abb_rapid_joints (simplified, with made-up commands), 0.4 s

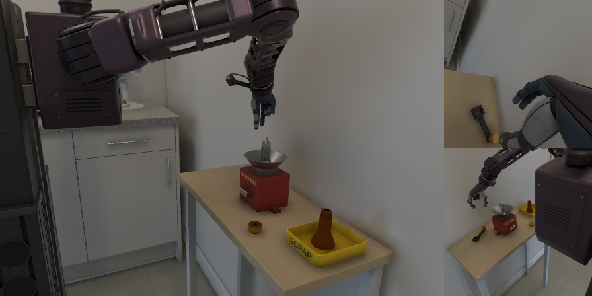R joints 110 27 -120 103 83 -33 32, 515 11 199, 0 -1 -100, 65 76 -1, 44, tips 12 11 104, 20 67 105, 5 68 105, -8 35 54, -19 34 49. Torso joints 702. Base. Camera 42 -771 386, 40 87 -28, 91 -41 1
MoveAbsJ [109.7,27.5,-120.0,102.8,83.3,-33.3,32.2], v10, fine, tool0;
g_MoveTo 44.0;
Set_thumb [12.3,11.0,104.1];
Set_index [19.9,67.5,105.3];
Set_middle [5.3,67.8,104.7];
Set_ring [-8.4,34.7,54.3];
Set_little [-18.5,33.5,48.8];
Set_torso [701.9];
Set_base [0.0,0.0,0.0];

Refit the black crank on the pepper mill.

MoveAbsJ [96.5,14.4,-118.9,94.3,54.5,-42.6,71.7], v300, fine, tool0;
g_MoveTo 43.8;
Set_thumb [12.3,11.3,104.1];
Set_index [19.9,67.6,104.9];
Set_middle [4.9,67.9,104.6];
Set_ring [-8.5,34.2,54.8];
Set_little [-18.5,33.6,49.2];
Set_base [-0.2,-0.2,0.0];
